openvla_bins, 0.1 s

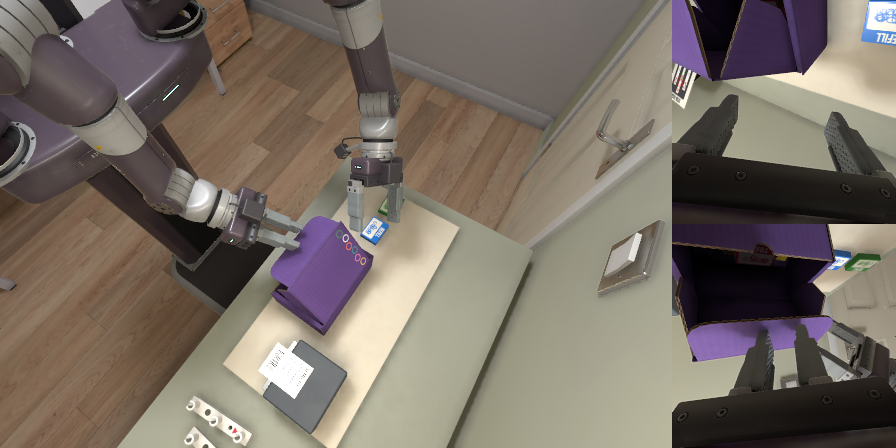R -82 23 651, 83 35 44, 14 -89 44, 26. L 79 -7 677, 0 96 27, 78 -17 60, 93. Base. Camera 777, -3 -45 -89

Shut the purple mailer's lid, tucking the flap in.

128 128 128 128 128 128 69 124 146 125 131 120 145 251 128 128 128
